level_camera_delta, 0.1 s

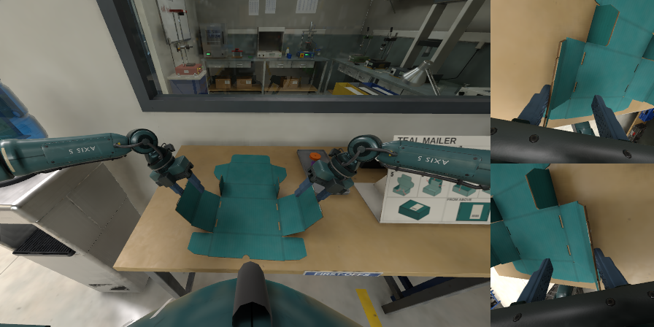R 196 410 329, -44 90 2, 90 44 -5, 60. L -173 411 349, 43 90 -2, 90 -43 -3, 60. Base. Head 2 40. Camera 529, 0 64 77, 100 0 0

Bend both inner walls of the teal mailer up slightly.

R511509499500500497499 L488509500500500503499 B500500500 E500500
